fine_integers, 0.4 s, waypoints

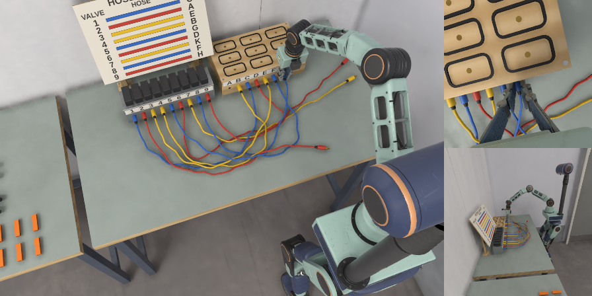R 679 7 55, 17 0 -99, -1 -100 -1, 14. Base. Camera -152 506 1295, 44 -12 -89, -32 -95 -3
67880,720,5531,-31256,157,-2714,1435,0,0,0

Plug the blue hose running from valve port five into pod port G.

67831,721,5471,-31232,159,-3015,47,48,0,0
